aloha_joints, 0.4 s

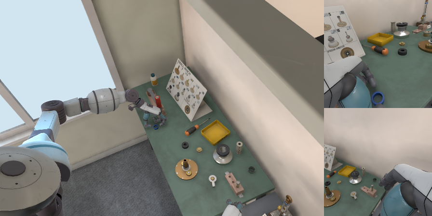R joints 48 57 -22 125 73 -70 40, 595 -194 316, -12 45 -88, 97 26 0, 119, tips 21 -14 152, 30 130 154, 6 130 155. L joints 24 67 -21 82 110 -50 -32, 589 534 12, -14 -38 -91, -94 34 1, 27, tips 25 -25 134, 25 -91 136, 9 -55 93. Torso joints 514. Camera 399 -511 1438, 15 62 -77, 90 -40 -15
[0.418, 1.164, -0.367, 1.426, 1.915, -0.865, -0.556, 0.23, 0.025, -0.025, 0.134, 0.025, -0.091, 0.136, 0.009, -0.055, 0.093, 0.833, 0.999, -0.377, 2.181, 1.280, -1.224, 0.702, 1.00, 0.021, -0.014, 0.152, 0.030, 0.130, 0.154, 0.006, 0.130, 0.155, 0.514]

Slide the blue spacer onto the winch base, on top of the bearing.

[0.417, 1.146, -0.371, 1.413, 1.906, -0.860, -0.567, 0.22, 0.025, -0.025, 0.134, 0.025, -0.090, 0.135, 0.009, -0.055, 0.093, 0.834, 0.999, -0.377, 2.181, 1.280, -1.224, 0.702, 1.00, 0.021, -0.014, 0.152, 0.030, 0.130, 0.154, 0.006, 0.130, 0.155, 0.514]
